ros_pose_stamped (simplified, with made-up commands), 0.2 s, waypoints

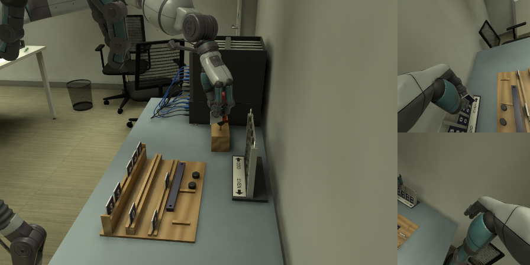R 605 -338 1340, 0 0 -100, 100 0 0, 119, tips 21 -14 152, 30 130 154, 6 130 155. L 788 151 1044, 3 -2 -100, -59 81 -3, 0, tips 21 -48 153, 29 -68 154, 6 -68 154. Base. Camera 808 -720 1433, -7 88 -47, 100 8 0
right_pose: {position: {x: 0.6052, y: -0.3382, z: 1.3400}, orientation: {x: 0.707, y: 0.707, z: -0.001, w: 0.001}}
right_gripper: {position: 0.1190}
right_thumb: {thumb_x: 0.0213, thumb_y: -0.0136, thumb_z: 0.1519}
right_index: {index_x: 0.0299, index_y: 0.1296, index_z: 0.1536}
right_middle: {middle_x: 0.0058, middle_y: 0.1303, middle_z: 0.1545}
left_pose: {position: {x: 0.7879, y: 0.1511, z: 1.0440}, orientation: {x: -0.310, y: 0.951, z: -0.014, w: 0.012}}
left_gripper: {position: 0.0001}
left_thumb: {thumb_x: 0.0211, thumb_y: -0.0477, thumb_z: 0.1528}
left_index: {index_x: 0.0294, index_y: -0.0682, index_z: 0.1545}
left_middle: {middle_x: 0.0063, middle_y: -0.0683, middle_z: 0.1543}
base: {forward: 0.0000, left: 0.0000, turn_left: 0.000}

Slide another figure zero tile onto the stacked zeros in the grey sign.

right_pose: {position: {x: 0.6052, y: -0.3387, z: 1.3396}, orientation: {x: 0.707, y: 0.707, z: -0.001, w: 0.001}}
right_thumb: {thumb_x: 0.0212, thumb_y: -0.0135, thumb_z: 0.1519}
left_pose: {position: {x: 0.8085, y: 0.1587, z: 1.0467}, orientation: {x: -0.388, y: 0.922, z: -0.016, w: 0.018}}
left_gripper: {position: 0.0000}
left_thumb: {thumb_x: 0.0231, thumb_y: -0.0610, thumb_z: 0.1481}
left_index: {index_x: 0.0291, index_y: -0.0596, index_z: 0.1514}
left_middle: {middle_x: 0.0064, middle_y: -0.0646, middle_z: 0.1528}
base: {forward: 0.0002, left: 0.0000, turn_left: 0.000}
